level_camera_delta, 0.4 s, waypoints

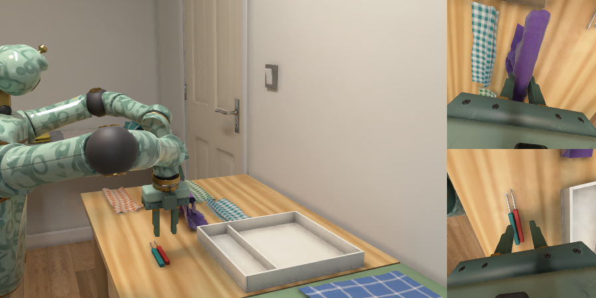R -152 454 1131, -6 99 12, 92 1 39, 33. L -142 410 1369, 26 97 0, -89 24 -38, 25. Base. Camera 521, 0 21 98, 100 1 0

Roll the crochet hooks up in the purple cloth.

R500500500500500500500 L465530485500500501498 B500500500
